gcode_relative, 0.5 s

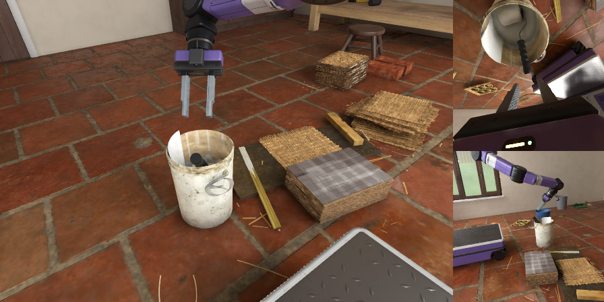R 737 -89 361, -50 43 -75, -65 -76 0, 46. Camera 202 195 671, 68 -46 -58, -58 -81 -4

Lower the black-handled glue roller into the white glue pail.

G91 G1 X8.5 Y-7.2 Z48.5
